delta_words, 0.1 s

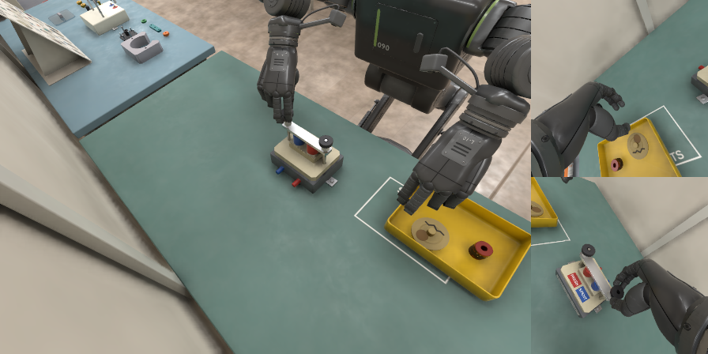R -6 451 476, 0 100 0, -28 0 -96, 22, tips 15 28 124, 24 64 125, 6 66 126, -10 43 56, -22 42 51. L 208 439 236, 0 100 0, 72 0 69, 34, tips 15 -22 125, 23 -71 126, 7 -72 126, -10 -40 66, -21 -39 59. Base. Camera 606, -11 83 55, 99 13 0

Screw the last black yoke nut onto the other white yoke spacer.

R left 1 down 6 close 15t501515496i499493498m500492497r500500500l501499501 L right 0 tipaway 0 open 1t500500500i500500500m500500500r500500500l500500499 B500500500
